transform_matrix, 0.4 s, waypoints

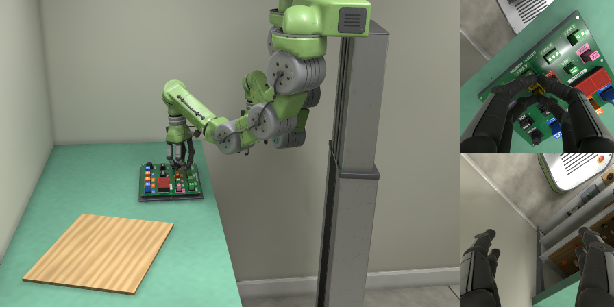R 189 -439 44, 0 0 -100, 50 87 0, 126, tips 18 -74 147, 18 74 147, -18 74 147, -18 -74 147. L 428 -160 66, -9 5 -99, 49 87 0, 0, tips 18 6 146, 18 -7 147, -18 -6 146, -18 7 146. Base. Camera 182 1585 805, 4 -93 -37, -100 -5 2
right matrix: -0.867 0.498 0.003 0.189 0.498 0.867 0.002 -0.439 -0.001 0.003 -1.000 0.044; gripper: 0.126; thumb: 0.018 -0.074 0.147; index: 0.018 0.074 0.147; middle: -0.018 0.074 0.147; ring: -0.018 -0.074 0.147
left matrix: -0.867 0.489 -0.092 0.428 0.486 0.872 0.053 -0.160 0.107 0.001 -0.994 0.066; gripper: 0.000; thumb: 0.018 0.006 0.146; index: 0.018 -0.007 0.147; middle: -0.018 -0.006 0.146; ring: -0.018 0.007 0.146
base: 0.000 0.000 0.000

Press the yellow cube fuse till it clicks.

right matrix: -0.867 0.498 0.003 0.189 0.498 0.867 0.003 -0.439 -0.001 0.004 -1.000 0.044
left matrix: -0.868 0.489 -0.089 0.426 0.486 0.872 0.053 -0.156 0.103 0.002 -0.995 0.045; thumb: 0.018 0.004 0.144; index: 0.018 -0.002 0.145; middle: -0.018 -0.003 0.145; ring: -0.018 0.003 0.145
